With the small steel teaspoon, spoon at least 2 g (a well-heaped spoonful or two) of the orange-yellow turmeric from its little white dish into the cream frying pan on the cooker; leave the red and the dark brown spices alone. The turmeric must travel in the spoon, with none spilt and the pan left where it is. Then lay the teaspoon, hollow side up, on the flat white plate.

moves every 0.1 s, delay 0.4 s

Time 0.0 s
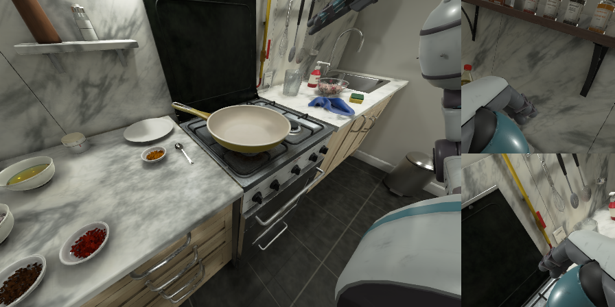C539 R562496395420557520528506596119t521486652i530630654m506630655e646562319 L378495294493564576599511500119t521514652i530370654m506370654e354518168

hold
Li499500500m500502500
Li497500500m500524498
Li494500500m500553482
Li493500499m502567454
Lm503549448
Lm502522463
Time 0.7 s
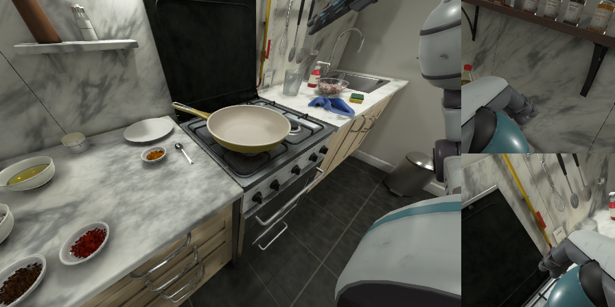C539 R562496395420557520528506596119t521486652i530630654m506630655e646562319 L378495294493564576599511500119t521514652i529370654m506371654e354518168

hold
Lm500502492
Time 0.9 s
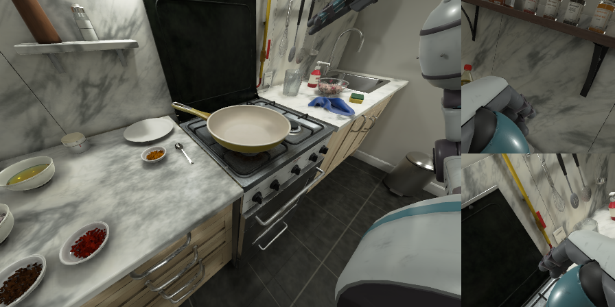C539 R562496394420557520528506596119t521486652i530630654m506630655e646562319 L378495294493564576599511500103t521514652i526371653m506410645e354518168

Li499501500m500500494
L502503503500502501500t500497501i499504501
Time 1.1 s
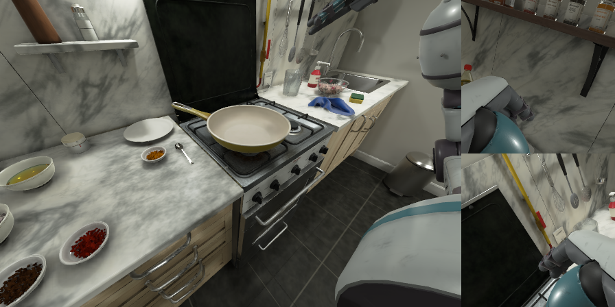C539 R562496394420557520528505596119t521486652i530630654m506630655e646562319 L378494294493564576599511500085t521514652i522374654m508443606e354518168

L504507508499505503500t500493501i500507500
L509514517498511506500t500490501i500507499
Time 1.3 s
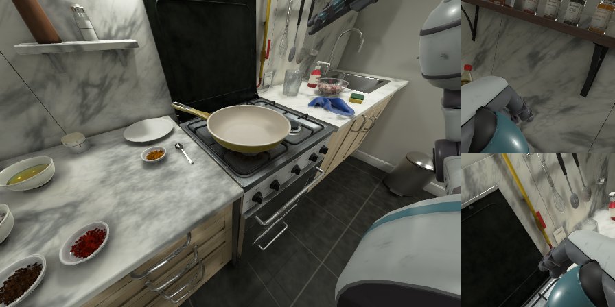C539 R562496394420557520528505596119t521486652i530630654m506630655e646562319 L378494294493564576599511500084t521514652i522374654m508445599e354518168

L514523527497517509500t500489501i500508499
L519529533497521511500t500490500i500508499e498514503
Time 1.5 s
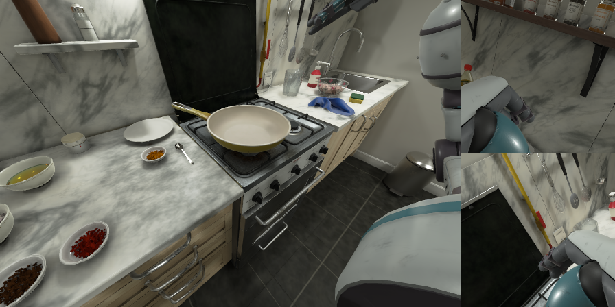C539 R562496394420557520528505596119t521486652i530630654m506630655e646562319 L378495294493564576599512500082t521514652i522377655m508446594e354518168

L522532535497524513500t500490500i500509500
L525531533498525515500t500489500i500510496
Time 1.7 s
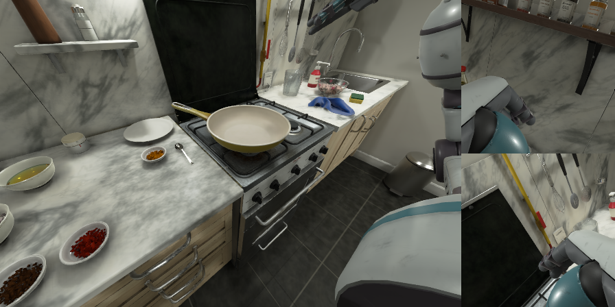C539 R562496394420557520528505596119t521486652i530630654m506630655e646562319 L380496296495565576599515495075t522509653i521382656m508445593e354519168

L527532531498525516500t500490499i501511490
L529531529499526517500t500490493i502510485e499514506
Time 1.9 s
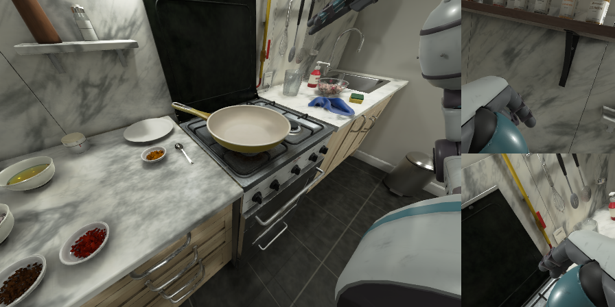C539 R562496394420557520528505596119t521486652i530630654m506630655e646562319 L383502303500567574596521481066t522502653i521387655m508445593e354522169

L531531528500526517500t501490487i502509485e499513507
L532529524501526518500t502490483i502509491e499513507
